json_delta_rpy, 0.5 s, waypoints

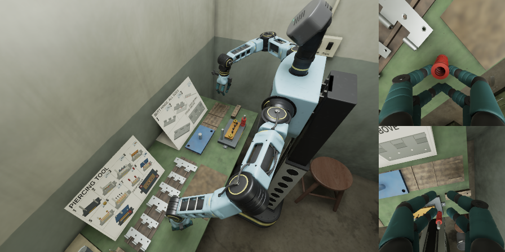R 421 -182 221, 0 0 -100, -19 -98 0, 18, tips 18 -17 131, 19 17 131, -19 17 131, -19 -16 131. L 284 604 60, 0 0 -100, -72 -70 0, 21, tips 18 16 130, 19 -21 131, -19 -5 126, -19 5 126. Base. Camera 84 742 1002, 37 -54 -75, -87 -49 -8

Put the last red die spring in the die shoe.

{"right": {"position": {"x": -0.3, "y": -0.4, "z": 0.1}, "thumb": {"thumb_x": 0.0, "thumb_y": 0.4, "thumb_z": 0.0}, "index": {"index_x": 0.0, "index_y": -0.3, "index_z": -0.1}, "middle": {"middle_x": 0.0, "middle_y": 0.3, "middle_z": 0.1}, "ring": {"ring_x": 0.0, "ring_y": -0.3, "ring_z": 0.1}}, "left": {"position": {"x": 3.4, "y": -63.2, "z": 38.7}, "rotation": {"roll": 0.0, "pitch": 0.1, "yaw": -4.7}, "grip": 0.05, "thumb": {"thumb_x": 0.9, "thumb_y": -26.0, "thumb_z": -13.0}, "index": {"index_x": 0.0, "index_y": 42.0, "index_z": -26.0}, "middle": {"middle_x": 0.0, "middle_y": 24.8, "middle_z": -17.6}, "ring": {"ring_x": 0.0, "ring_y": -25.1, "ring_z": -16.8}}, "base": {"forward": -0.2, "left": -0.2, "turn_left": 0.0}}
